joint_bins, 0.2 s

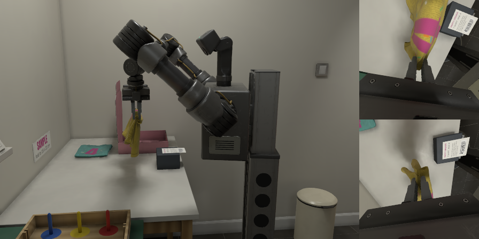R joints 135 13 -107 105 -67 42 79, 450 -69 282, -2 7 -100, -96 -28 0, 9. L joints 134 15 -99 114 -69 38 121, 411 66 283, 2 -7 -100, -96 -28 0, 12. Torso joints 596. Base. Camera 79 1278 534, 12 -97 -21, -99 -12 0

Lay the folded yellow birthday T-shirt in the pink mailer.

128 129 128 129 128 128 128 15 128 128 128 128 128 128 128 17 128 131 128 123
